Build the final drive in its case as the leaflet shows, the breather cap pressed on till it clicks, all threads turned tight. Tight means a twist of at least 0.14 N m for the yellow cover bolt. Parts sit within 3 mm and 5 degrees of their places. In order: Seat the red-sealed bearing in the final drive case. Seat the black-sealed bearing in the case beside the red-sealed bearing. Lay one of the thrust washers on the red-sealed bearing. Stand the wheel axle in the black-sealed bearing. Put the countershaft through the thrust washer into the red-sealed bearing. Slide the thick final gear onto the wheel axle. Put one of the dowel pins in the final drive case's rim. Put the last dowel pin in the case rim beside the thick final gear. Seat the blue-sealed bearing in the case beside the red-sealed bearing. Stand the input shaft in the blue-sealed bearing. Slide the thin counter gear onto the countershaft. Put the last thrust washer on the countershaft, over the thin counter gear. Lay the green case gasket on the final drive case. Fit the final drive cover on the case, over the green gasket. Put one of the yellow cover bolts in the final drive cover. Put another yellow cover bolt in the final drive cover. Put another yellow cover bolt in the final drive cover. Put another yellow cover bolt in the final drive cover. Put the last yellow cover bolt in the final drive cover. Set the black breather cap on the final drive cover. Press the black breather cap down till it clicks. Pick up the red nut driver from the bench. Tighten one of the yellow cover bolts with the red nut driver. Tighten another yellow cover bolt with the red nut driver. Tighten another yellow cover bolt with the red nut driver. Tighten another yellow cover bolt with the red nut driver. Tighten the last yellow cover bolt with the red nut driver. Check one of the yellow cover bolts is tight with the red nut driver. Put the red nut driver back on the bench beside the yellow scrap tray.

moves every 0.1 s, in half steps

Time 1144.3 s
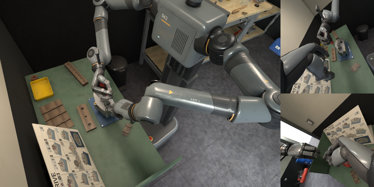C555 R484662357579509440440533427000t512548619i523545623m506558627r487555620e461631491 L503663331500600501578501438058t516491624i527416625m506416625r487460567e607596307

Rt501494502i501506502m500493497r500501500
Rt502500499i500501500m500493497r500500501
Rt502507497i500497499m500493497r500499500
Rt502508497i500496499
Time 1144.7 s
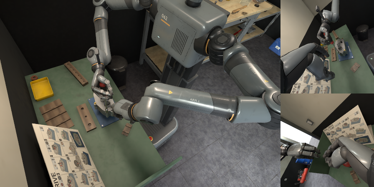C555 R484662357579509440440533427000t512545619i524549624m506556626r487555621e462631491 L503663331500600501578501438058t516491624i527416625m506416625r487460567e607596307

Rr500498499
Rm500492496
hold
Rt502499501i500502501m500492496
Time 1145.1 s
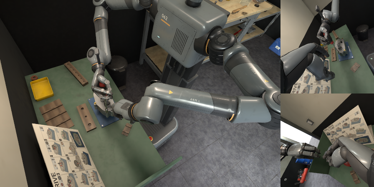C555 R484662357579509440440533427000t511549617i523546623m506558627r487553620e461631491 L503663331500600501578501438058t516491624i527416625m506416625r487460567e607596307

Rt502501500i500501500m500491495
Rt502499501i500502501m500492496r500501500
Rt502503499i500501500m500491496r500500501
Rr500500501
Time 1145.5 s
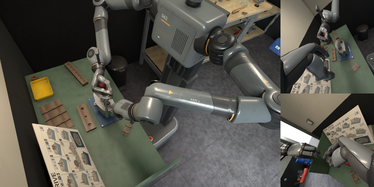C555 R484662357579510440440533427000t510547618i523544623m506558627r487554620e461631491 L503663331500600501579501438058t516491624i527416625m506416625r487460567e607596307

Rr500499500
Rr500498499
hold
hold
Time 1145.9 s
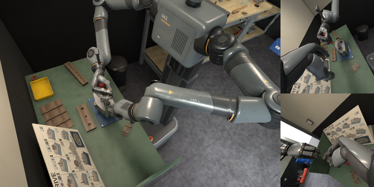C555 R484662357579510440440533427000t510549617i523541621m506557627r487552620e461631491 L503663331500600501579501438058t516491624i527416625m506416625r487460567e607596307

Rt503499501i501507503m500493496r500501500
Rt503497502i501508503
Rt503501500i500506502
Rt503504499i500502501m500492496
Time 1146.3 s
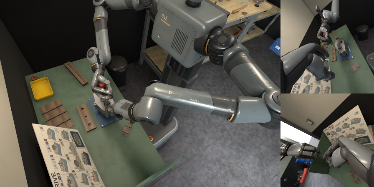C555 R484662357579509440440533427000t510546618i523545623m506557627r487553620e462631491 L503663331500600501578501438058t516491624i527416625m506416625r487460567e607596307

hold
hold
Rt502499500i500504501m500493496
Rt502501500i500502501m500492496
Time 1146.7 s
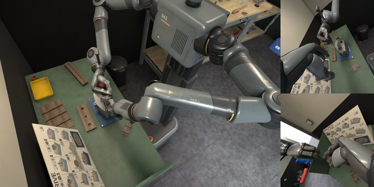C555 R484663357579509439440533427000t510548617i523545623m506557627r487553620e462631491 L503663331500600501578501438058t516491624i527416625m506416625r487460567e607596307

Rm500492496
Rm500492496
hold
hold
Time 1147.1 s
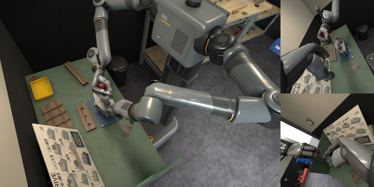C555 R484662357579509439440533427000t510548617i523547624m506557627r487553620e462631491 L503663331500600501578501438058t516491624i527416625m506416625r487460567e607596307

hold
hold
hold
hold
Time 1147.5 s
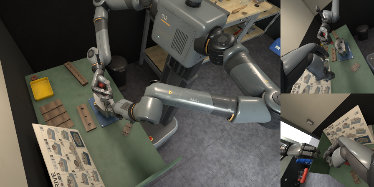C555 R484662357579509440440533427000t510548617i523546623m506557627r487553620e462631491 L503663331500600501579501438058t516491624i527416625m506416625r487460567e607596307

hold
hold
hold
Rt502499501i500503501m500494497
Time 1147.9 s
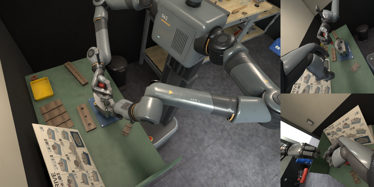C555 R484662357579509440440533427000t510548617i523546623m506557627r487553620e461631491 L503663331500600501579501438058t516491624i527416625m506416625r487460567e607596307

Rt502502499i500501500m500492496
Rm500492496
hold
Rt502502500
